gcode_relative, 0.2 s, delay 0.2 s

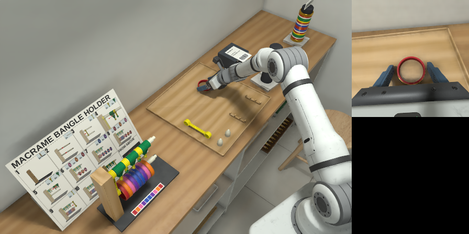R 820 -160 22, 67 21 -71, 29 -96 0, 81. Base. Camera 15 547 1015, 54 -36 -76, -56 -83 0

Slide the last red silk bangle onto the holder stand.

G91 G1 X-0.1 Y0.3 Z-0.6 A0.0 B0.0 C0.0 S41.9
